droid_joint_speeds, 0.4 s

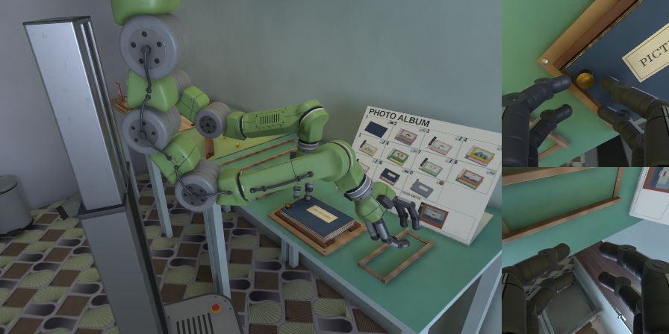R joints 23 -15 33 91 158 78 120, 556 -399 110, 63 -26 -73, 77 33 54, 30, tips 18 -23 147, 18 22 146, -18 22 146, -18 -23 146. L joints -36 10 32 60 129 137 -129, 448 -72 55, -8 4 -100, -39 -92 0, 29, tips 19 23 147, 18 -23 147, -18 -23 147, -18 22 146. Torso joints 795. Base. Camera 68 -895 611, 23 86 -46, 96 -28 -5

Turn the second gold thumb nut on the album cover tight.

[0.00, -0.01, 0.00, 0.01, 0.00, 0.00, 0.00, 0.76, 0.000, 0.000, 0.000, 0.000, 0.000, 0.000, 0.000, 0.000, 0.000, 0.000, 0.000, 0.000, 0.06, -0.59, 0.19, 0.94, 0.06, -0.13, 0.73, 0.77, 0.000, 0.000, 0.000, 0.000, 0.000, 0.000, 0.000, 0.000, 0.000, 0.000, 0.000, 0.000, 0.000, 0.000, 0.000, 0.000]
